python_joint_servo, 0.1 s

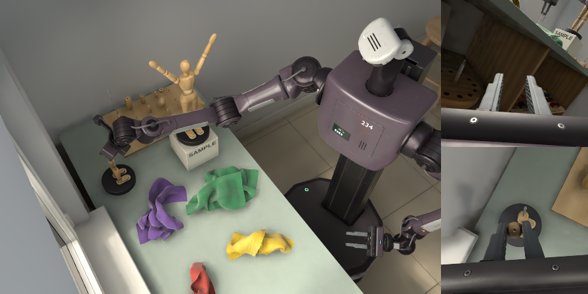R joints 57 33 -7 51 11 -92 -139, 646 -602 956, 14 -47 -87, -96 -29 0, 20. L joints -22 38 -65 66 56 66 -109, 192 149 633, 64 -76 12, -72 -54 43, 30. Torso joints 655. Base. Camera 1010 281 2207, -41 -40 -82, -68 73 -2
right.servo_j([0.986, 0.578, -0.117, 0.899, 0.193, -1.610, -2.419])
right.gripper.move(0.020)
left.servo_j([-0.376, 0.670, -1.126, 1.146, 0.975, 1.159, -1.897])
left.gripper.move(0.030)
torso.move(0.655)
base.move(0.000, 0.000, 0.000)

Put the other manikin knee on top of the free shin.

right.servo_j([0.949, 0.568, -0.102, 0.895, 0.192, -1.576, -2.406])
right.gripper.move(0.011)
